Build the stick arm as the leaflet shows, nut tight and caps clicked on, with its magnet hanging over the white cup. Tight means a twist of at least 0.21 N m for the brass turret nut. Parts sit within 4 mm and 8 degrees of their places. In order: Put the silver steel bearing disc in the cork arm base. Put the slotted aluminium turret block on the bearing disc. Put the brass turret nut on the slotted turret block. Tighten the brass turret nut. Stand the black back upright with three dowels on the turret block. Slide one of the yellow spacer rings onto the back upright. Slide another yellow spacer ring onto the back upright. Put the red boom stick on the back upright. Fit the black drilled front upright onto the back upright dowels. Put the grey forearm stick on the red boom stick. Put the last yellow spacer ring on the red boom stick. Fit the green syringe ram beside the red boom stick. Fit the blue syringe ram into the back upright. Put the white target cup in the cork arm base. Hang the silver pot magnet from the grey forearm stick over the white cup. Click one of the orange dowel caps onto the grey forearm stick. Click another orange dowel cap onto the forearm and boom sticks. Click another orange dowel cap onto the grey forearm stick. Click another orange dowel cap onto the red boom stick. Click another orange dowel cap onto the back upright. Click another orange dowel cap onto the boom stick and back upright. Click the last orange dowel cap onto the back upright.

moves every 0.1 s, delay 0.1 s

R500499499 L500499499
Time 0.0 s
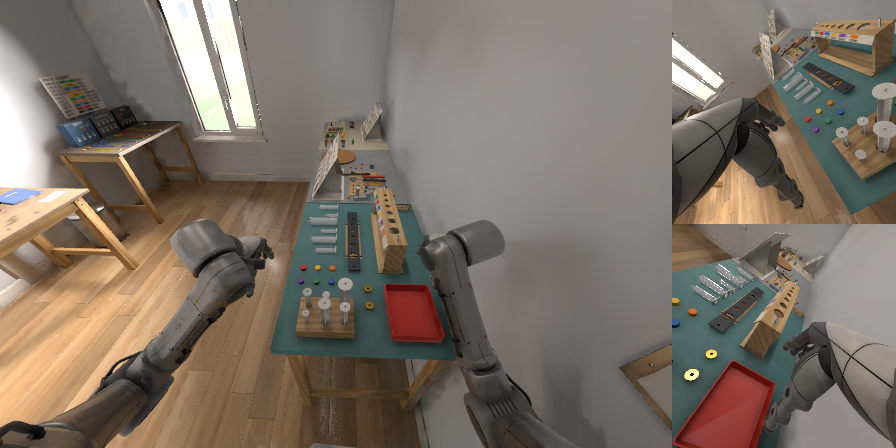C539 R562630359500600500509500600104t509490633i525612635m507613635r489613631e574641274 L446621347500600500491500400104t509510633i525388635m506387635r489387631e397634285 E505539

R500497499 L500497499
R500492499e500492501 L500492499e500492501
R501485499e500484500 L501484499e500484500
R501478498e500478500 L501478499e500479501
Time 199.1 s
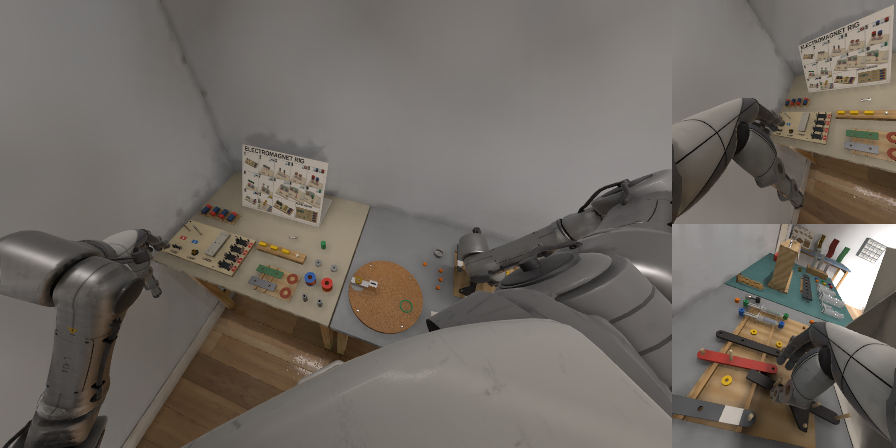C552 R632700344512597522586501449036t514525635i526576635m507577635r489544572e626575314 L397617312500600500540500409104t509510633i525388635m506387635r489387631e383630233 E476552

R499499499
hold
R500499499
hold
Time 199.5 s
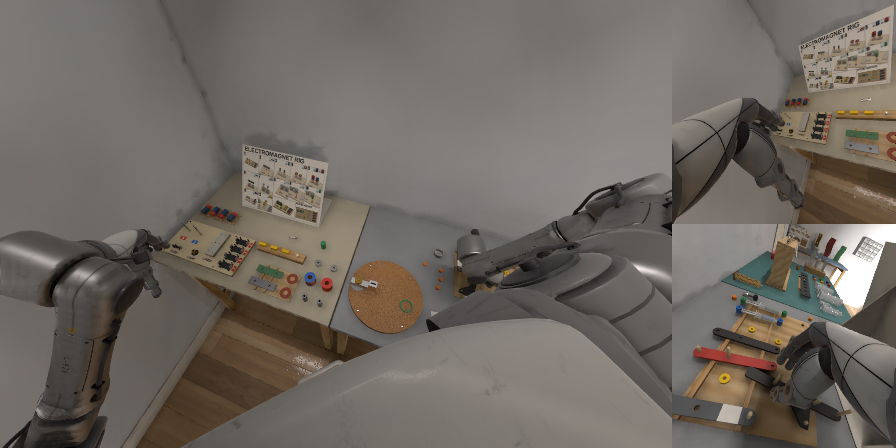C552 R632701344512597522586501449036t514525635i526576635m507577635r489544572e626575314 L397617312500600500540500409104t509510633i525388635m506387635r489387631e383630233 E476552

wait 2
R500507499
R500515498
R500518498
R500516498
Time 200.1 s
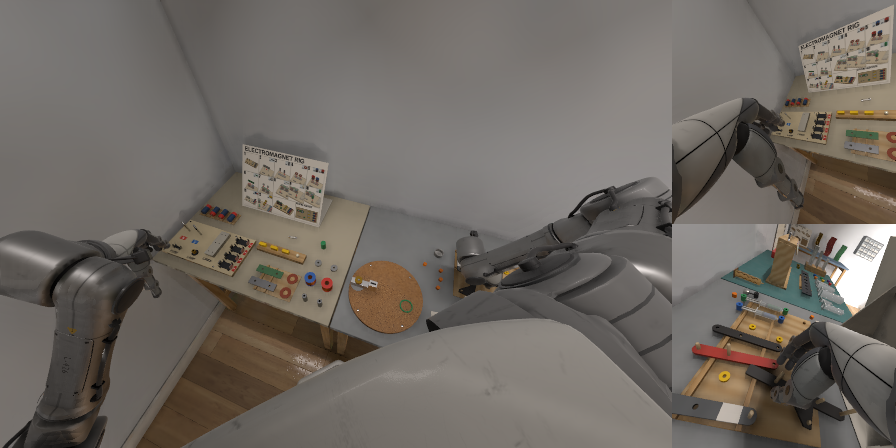C552 R633704344512597522586501449036t514525635i526576635m507577635r489544572e625578314 L397617312500600500540500409104t509510633i525388635m506387635r489387631e383630233 E476552

R500512499
R499509499
R499504498
R499503498t501504500i500500501m500498500
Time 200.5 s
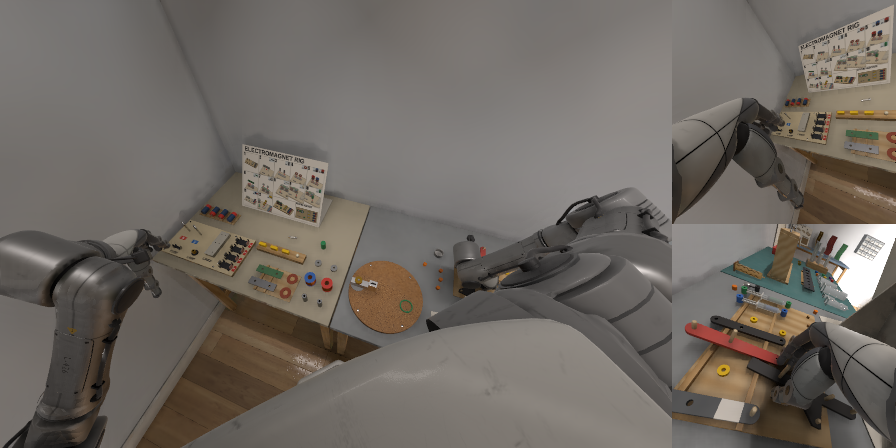C552 R633710344513597522586500449036t514525635i526576635m507577635r489544572e623583314 L397617312500600500540500409104t509510633i525388635m506387635r489387631e383630233 E476552

Rt501508500i500497501m500495500
Ri500497501
Rt501506500i499495500m500495500
Rt501505500i499494500m500495500
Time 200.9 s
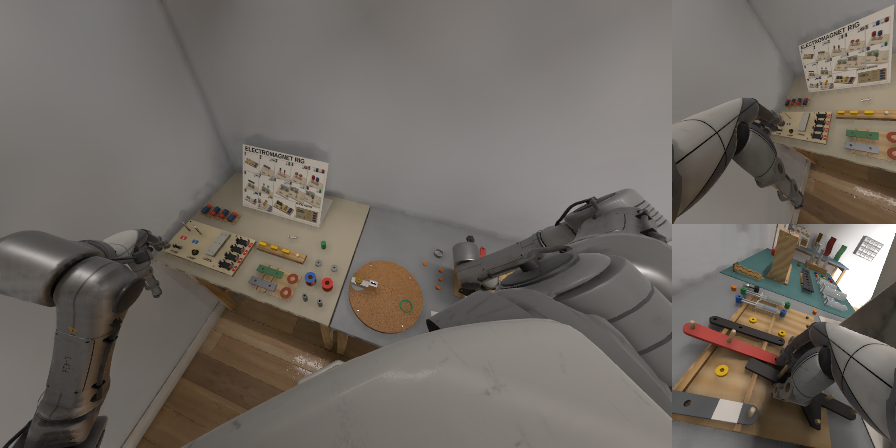C552 R633710344513597522586500449026t515531635i526574636m507573635r489544572e623584314 L397618312500600500540500409104t509510633i525388635m506387635r489387631e384631234 E476552

Rt501505500m500495500
Rt501505500i500494500m500495500
Rt500500499i500495500m501500500
Rt500503499i500499500m500499500
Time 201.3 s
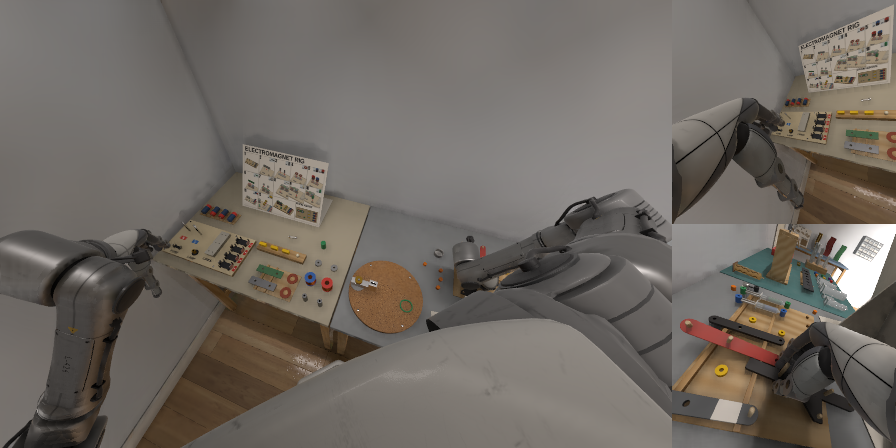C552 R633710343513597522586500449018t516535635i525568635m507569635r489544572e623584314 L397617312500600500540500409104t509510633i525388635m506387635r489387631e383630234 E476552

R498502501501500501500t502514495i499495498m499495498r500500498
R499501501t503526491i498490496m499490496r500500497
R499497500t504533486i498485494m499485494r500500497
R499493499t503531487r500500497
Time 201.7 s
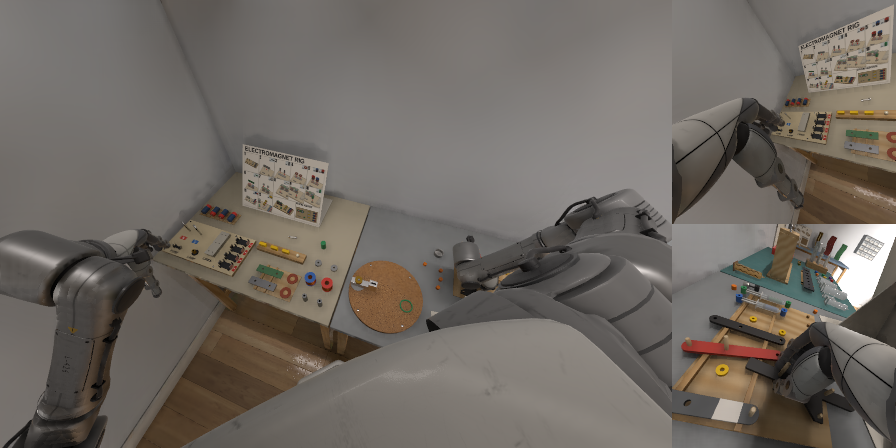C552 R633710344513597522586500449015t516536634i525567635m507568634r489544570e623584314 L397617312500600500540500409104t509510633i525388635m506387635r489387631e383630234 E476552

R499486499t503530487r500500497
R499482499t502524490i498490496r500500497
R500480499t501518492m500489495r500500497
R500482498t499504499i499496499m500501501r500501497
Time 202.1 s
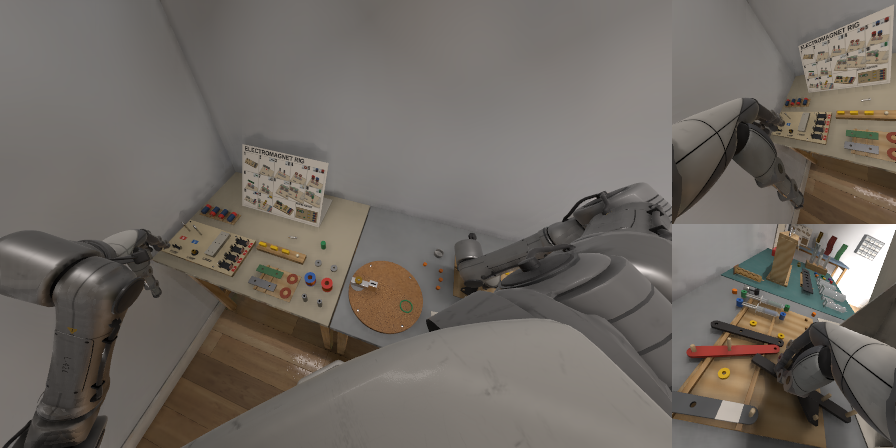C552 R633704344512597522586501449000t520554628i525560633m506556630r489544566e625577314 L397617312500600500540500409104t509510633i525388635m506387635r489387631e383630233 E476552

R500488499t499501500i499497499m500503502r500501497
Rt497485506i500505502m500507505r500499507
Rt498489505i500500501m501503504r500499508
Rt498492505m501500503
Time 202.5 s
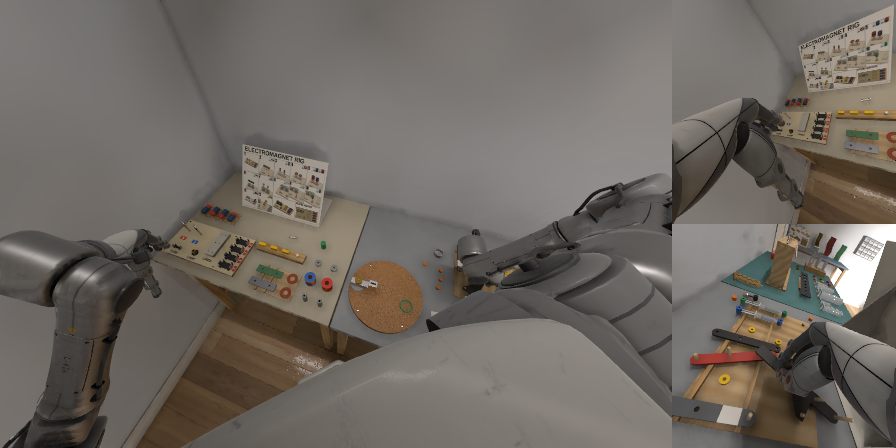C552 R633701344512597522586501449000t518548632i525564634m506561634r490543567e626575314 L397617312500600500540500409104t509510633i525388635m506387635r489387631e383630233 E476552

Rt500500502i500497501m500496501
Rt500503500i500496500m500495500
Ri500496500m500495500
Rt500502500i500494500
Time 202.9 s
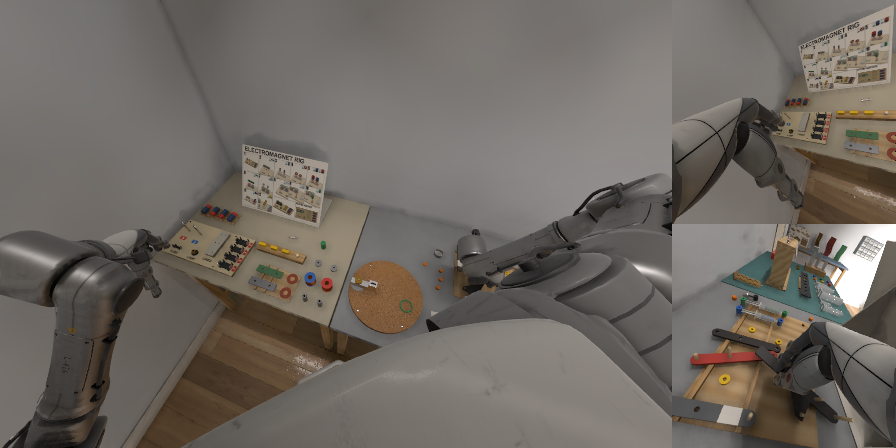C552 R633701344512597522586501449000t518545634i526561635m507558636r489544571e626575314 L397617312500600500540500409104t509510633i525388635m506387635r489387631e383630233 E476552

hold
Rt500503499i499498499m500497499
Rt501512496i498495497m499494497r500500498
Rt502518493i498492496m499492495r500500497
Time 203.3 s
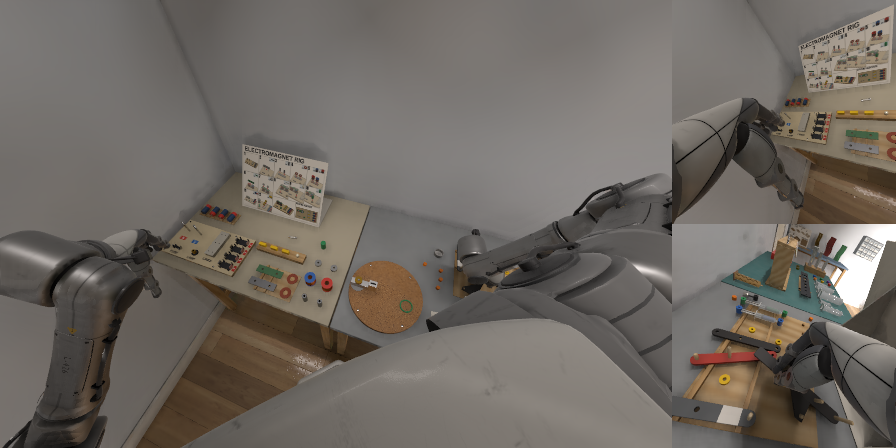C552 R633701344512597522586501449000t518545635i526557636m507555636r489544571e626575314 L397617312500600500540500409104t509510633i525388635m506387635r489387631e383630233 E476552

Rt504531485i497485494m498486492r500500497
Rt503530485m499487492r500500497
Rt503527487i496486494m498488494r500500497
Rt501515493i496492496m498494497r500500497
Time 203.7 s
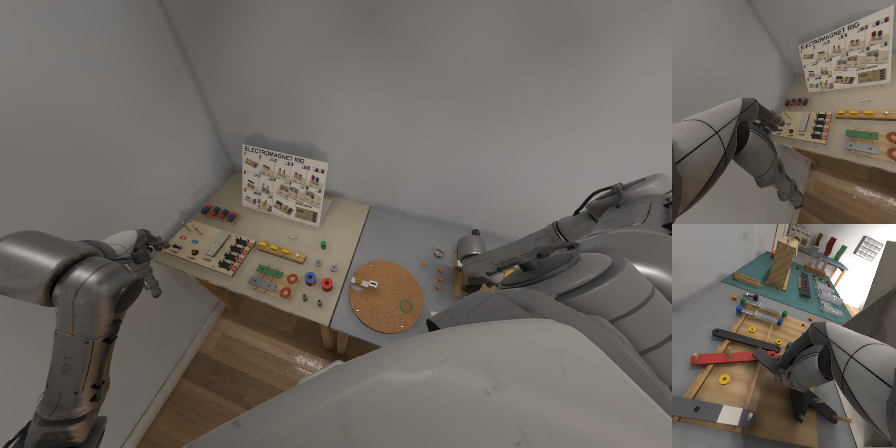C552 R633701344512597522586501449000t519550633i527556635m508552634r489544568e626575314 L397617312500600500540500409104t509510633i525388635m506387635r489387631e383630233 E476552

Rt501513494i496491496m500498499r500500497
Rt500510496i497492497m500501500
Rt499500499i499499499m501509502r500500501
Rt497483501i500510500m501520503r500500505
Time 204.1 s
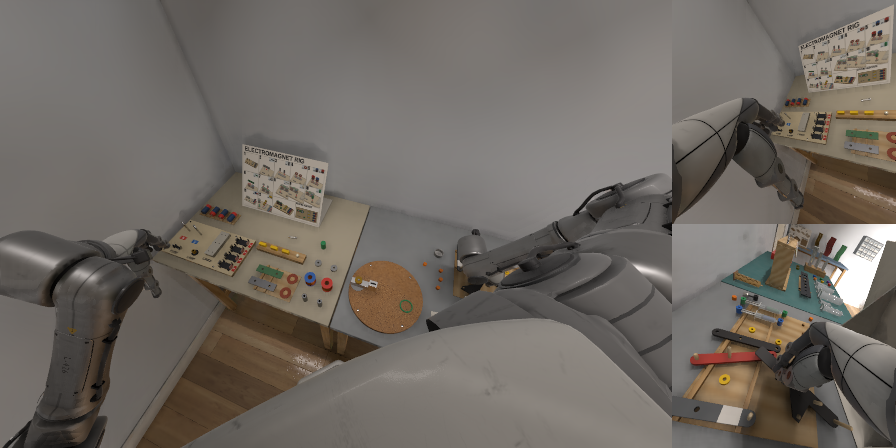C552 R633701344512597522586501449000t519551633i527559636m507548632r489544564e626575314 L397617312500600500540500409104t509510633i525388635m506387635r489387631e383630233 E476552

Rt495473502i500516500m502526504r500499506
Rt496474502m501525504r500500505
Ri500511500m500516501
Ri498506499m499510500
